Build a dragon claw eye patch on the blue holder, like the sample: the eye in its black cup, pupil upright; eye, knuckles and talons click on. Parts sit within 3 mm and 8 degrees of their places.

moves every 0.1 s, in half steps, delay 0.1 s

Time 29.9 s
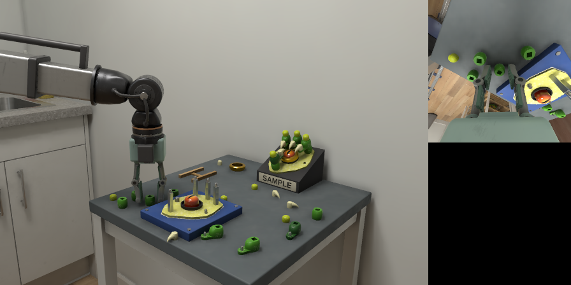C515 R466586450500600500600500502034e442525448

R500500500500500500476
hold
hold
hold
hold
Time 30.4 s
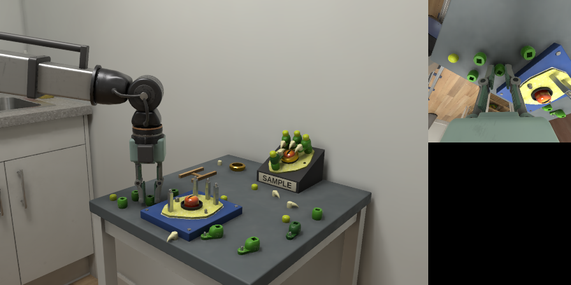C515 R466586450500600500600500502020e442525448

hold
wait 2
R505474491500502500500
R515448478500508500500
R531420452500516500500
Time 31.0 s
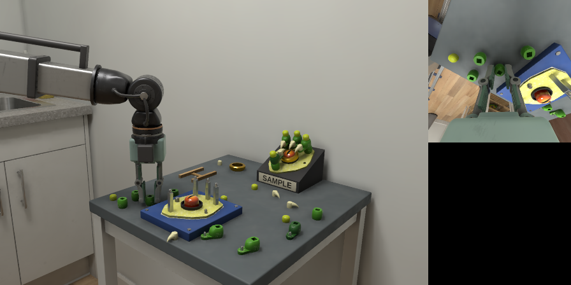C515 R467584449500600500600500502020e442522447

R546408430500526500500
R556412417500530500500
R557428415498530499500
R546462430498524499500
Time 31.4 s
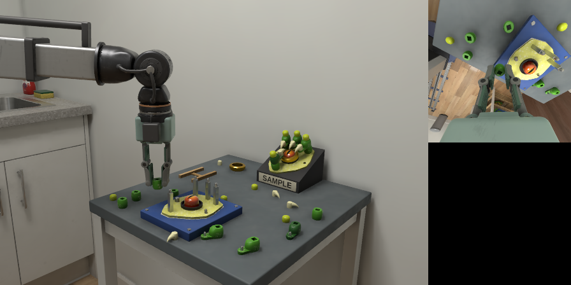C515 R474569438500600501599500487020e451510436

R532492450498518499500
R516508474
R508508490500504500500
hold
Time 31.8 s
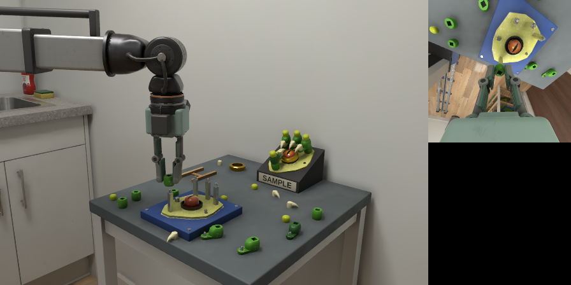C515 R480567430500600500597500477020e455509431

hold
hold
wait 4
R498502499500502500500
R498508499501504498500
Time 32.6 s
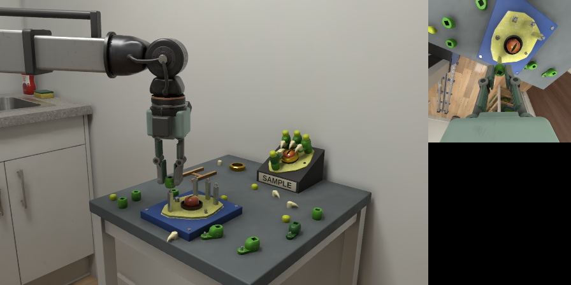C515 R480567430500600500597500477020e455509431

R499512497501506498500
R501514498
R500514500
R500514500
